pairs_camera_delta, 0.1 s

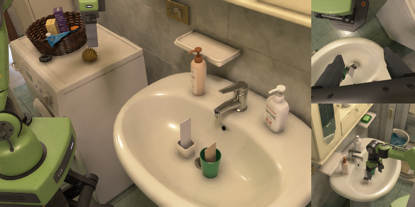R -190 -201 917, -3 79 61, -24 -60 76, 81. Camera 1561, -10 -76 -64

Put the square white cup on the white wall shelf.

position x=+27 y=+28 z=+26 rotation rx=-3.0 ry=-12.9 rz=-4.5
